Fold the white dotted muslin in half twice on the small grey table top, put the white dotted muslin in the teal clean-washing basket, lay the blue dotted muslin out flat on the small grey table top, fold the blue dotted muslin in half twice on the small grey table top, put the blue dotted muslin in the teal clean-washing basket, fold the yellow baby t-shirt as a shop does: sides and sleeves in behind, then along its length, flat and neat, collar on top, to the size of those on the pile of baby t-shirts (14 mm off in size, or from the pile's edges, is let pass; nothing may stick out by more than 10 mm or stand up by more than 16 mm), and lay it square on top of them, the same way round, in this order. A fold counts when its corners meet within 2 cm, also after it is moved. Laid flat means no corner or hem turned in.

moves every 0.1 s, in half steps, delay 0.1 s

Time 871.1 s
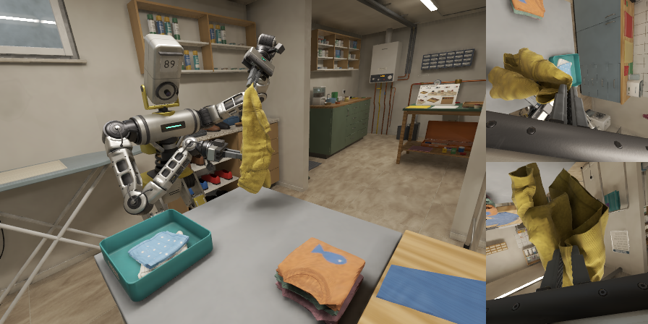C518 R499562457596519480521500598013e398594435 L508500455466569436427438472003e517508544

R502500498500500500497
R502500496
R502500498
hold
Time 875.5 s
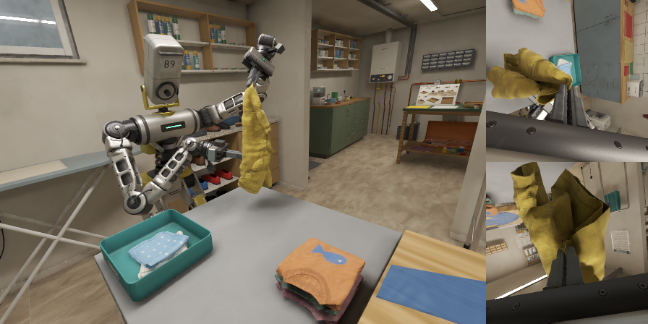C518 R499562456596519480521500598002e398594435 L508500455466569436427438472003e517508544

R484498501502494504500 L502502504502486502500
R476496501502492508500 L502504506504480504500
R472496501503492512500 L502506508504474506500
R468496499501490514500 L502506510504470508500
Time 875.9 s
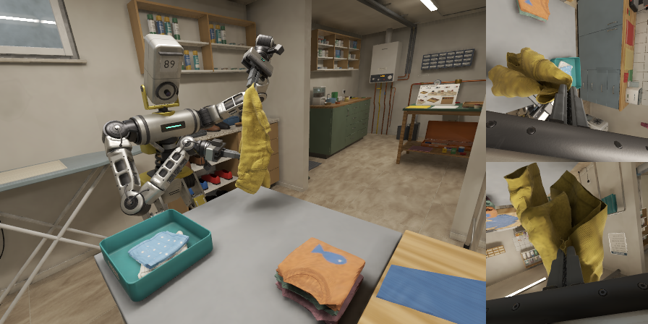C518 R495562457596524484516499599002e396592431 L508500456472570434432437463003e518508547

R468494495499490514500 L502506510504470508500e497492528
R470490493497490514500 L504504508504468508500
R472490489495492516500 L502504510504468508500
R473490485493492516500 L503506512502468508500
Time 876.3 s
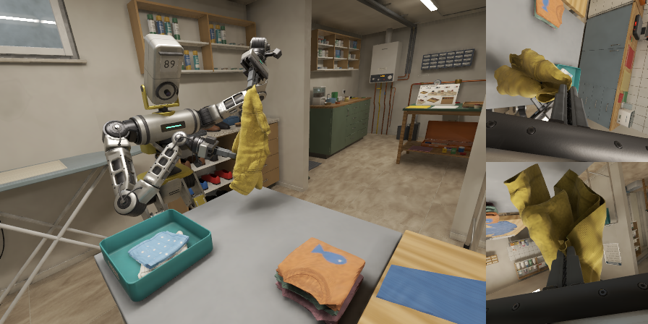C518 R489560456594533491509502600002e395588425 L509501457483571431446435446003e517507553

R477488481493492516500 L502506510502468508500
R477486479489492517500 L504506508502468508500
R477484475487494519500 L504506508502468508500
R479480473485494521500 L502506510502468510500
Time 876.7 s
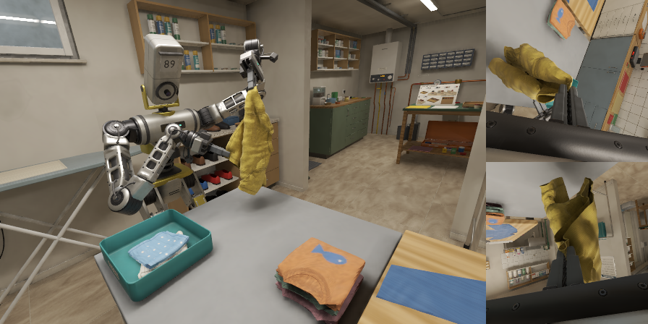C518 R483557451589546493502511599002e396581418 L510503460498571430467433433003e516506557

R479478471483494523500 L502504510500468510500
R477476471481494525500 L504504510500468510500e493488514
R477474471481494525500 L504504508500468508500e493486514
R479472473481492523500 L502504508498468508500
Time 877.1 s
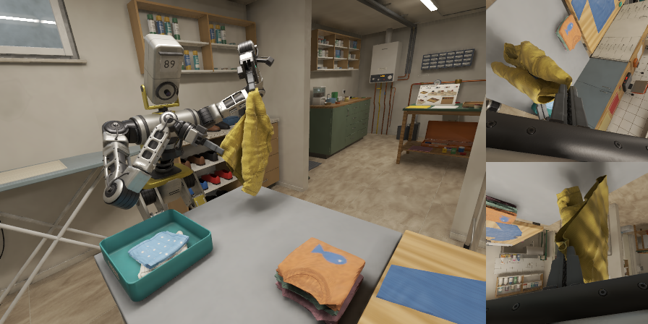C518 R478552445581558490496522597002e400570412 L511504462508572431486432428003e515503559

R481470473479492523500e509428468 L502506508498468508500
R483470475477492523500e505416466 L502506510498468510500
R483466477477492521500e501414472 L502504510498468510500
R487466481477492521500e501416478 L502504510496468508500
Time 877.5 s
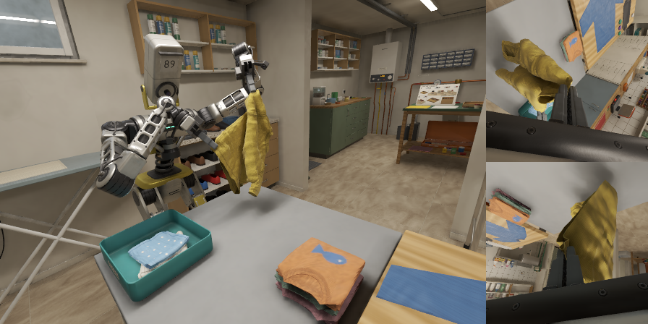C518 R474546440571569485485536592002e401553406 L511505463519572433508431428003e514502561

R491466480477492519500e499416484 L502506510496470506500
R495466480475492517500e497422488 L504506510496470508500
R497464480473490515500e496424492 L504506510496470508500
R499466482473490513500e492424496 L502506508494470506500
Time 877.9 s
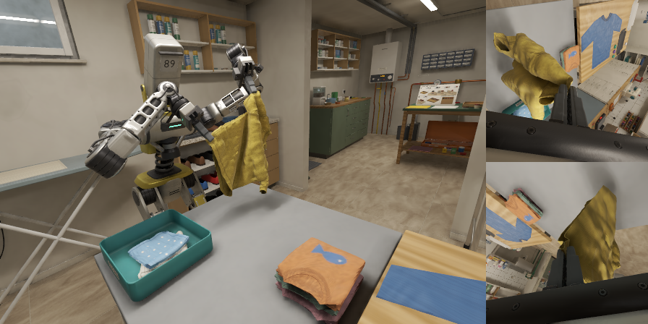C518 R472539436562575476474549583002e400536403 L512506465530572437528430434003e513500561

R499464482473490513500e492428500 L502504508494472506500
R501464482471490513500e494434504 L502506508496472506500
R505464482470488511500e492438506 L502504508496474506500
R505466486472488509500e490440508 L502504508494476504500
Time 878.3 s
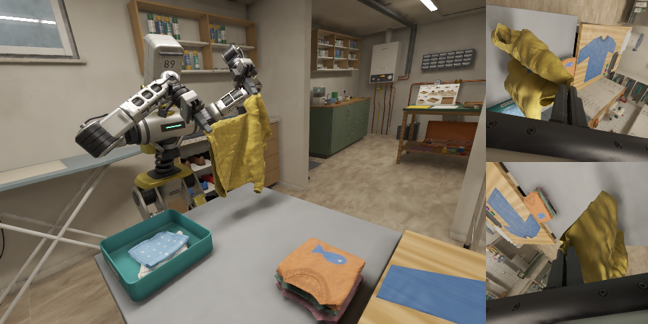C518 R472531432556575464462562569002e399521404 L512508467540571442544430444003e512498561

R505468488474490509500e490444510 L502504508494478504500
R506474490478492507500e492456510 L502504508496480504500
R506480494484492505500e494468508 L502502504498486504500
R504488496492496502500e496482504 L500500502498492502500
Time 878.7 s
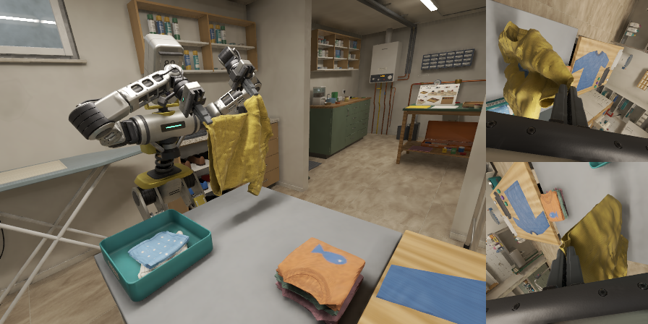C518 R474525429554571455454570555002e397511405 L513508469546571446554430454003e511496560

L500500500
hold
hold
hold
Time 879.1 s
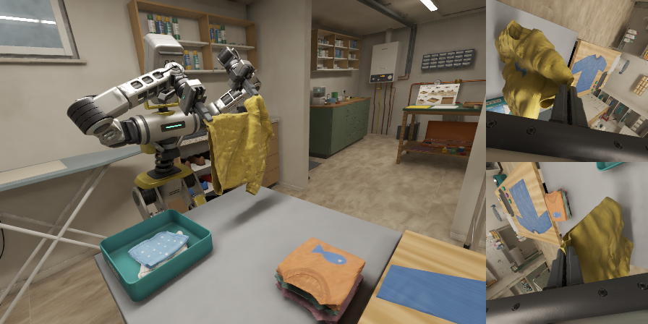C518 R474524429554571454453571553002e397511406 L513508469547571447556430456003e511496560

hold
hold
hold
hold
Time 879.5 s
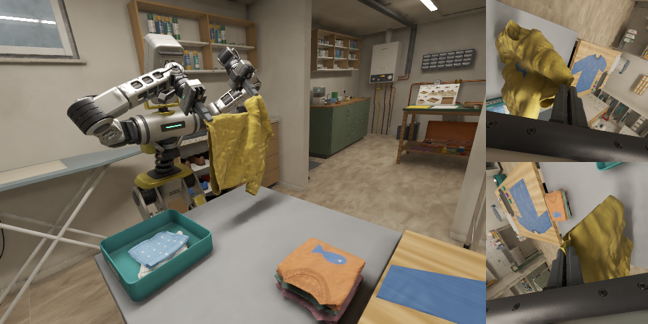C518 R474524429554571454453571553002e397511406 L513508469547571447555430455003e511496560

hold
hold
hold
hold
hold
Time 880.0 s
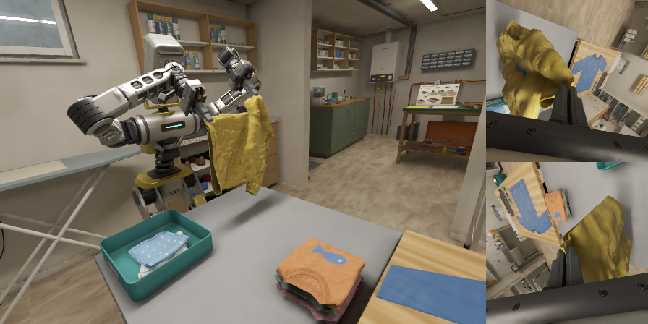C518 R474524429554571454453571553002e397511406 L513508469547571447555430455003e511496560

hold
R506500492 L508500494
R513500483 L515502485
R523502473498500500500 L523504475
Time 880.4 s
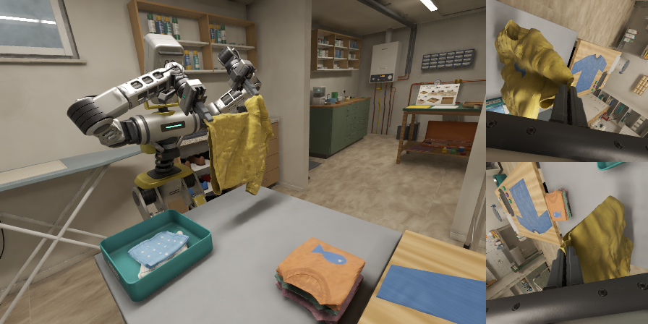C518 R476524426554571454453571553002e397511406 L515509467547571447555430455003e512496559

R527500469 L527502471500500498500
R530500465 L531502467
R530500463 L532502465500500498500
R530500463 L534504464
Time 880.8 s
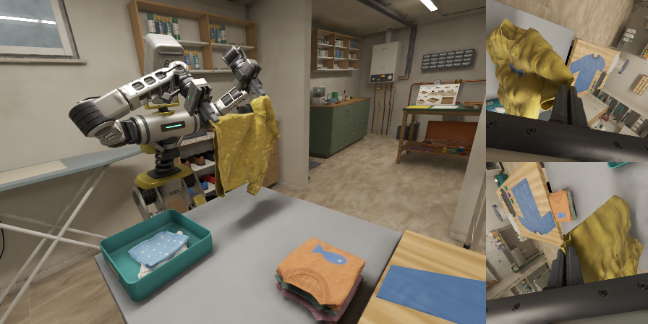C518 R481524420554570454452571552002e398513405 L521509460547570447555429455003e512497554

R532498463 L534502464e499498476
R532498465 L535502466
R530500465 L533502467500500498500
R530500463498500498500 L532502465
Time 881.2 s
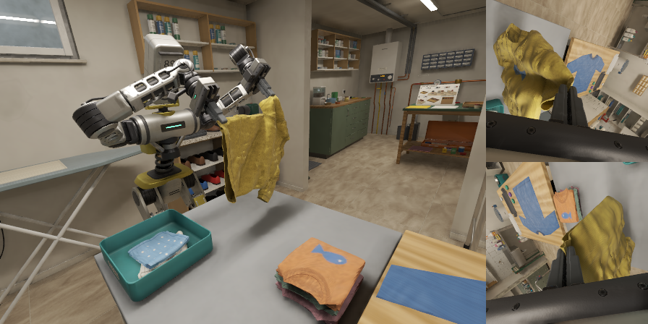C518 R488524412554570454452571552002e400514406 L528510453548570447554429455003e512497548

R532500463 L532502465
R532500463 L532502465500500498500
R532500463 L535502466
R530500463 L534502464
